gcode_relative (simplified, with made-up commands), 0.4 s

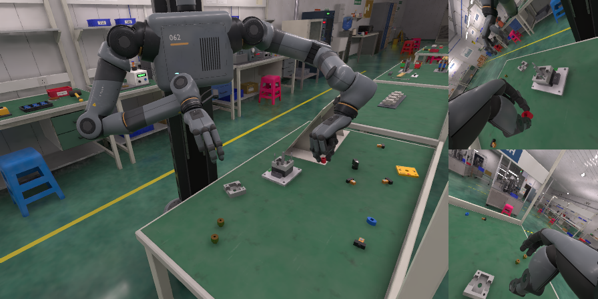R 399 -48 835, 24 14 -96, 97 -11 23, 61, tips 17 8 124, 27 85 125, 6 85 125, -13 40 67. L 481 278 780, 18 2 -98, 13 99 4, 2, tips 16 -32 123, 24 -57 125, 6 -45 63, -13 -42 57. Base. Camera 994 -232 1163, -84 30 -46, 36 93 -5

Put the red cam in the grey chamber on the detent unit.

T1 G91 G1 X0.0 Y0.0 Z0.0 A0.0 B0.0 C0.0 S61.6
T2 G91 G1 X-46.3 Y-40.9 Z20.4 A0.7 B3.1 C-15.0 S0.0
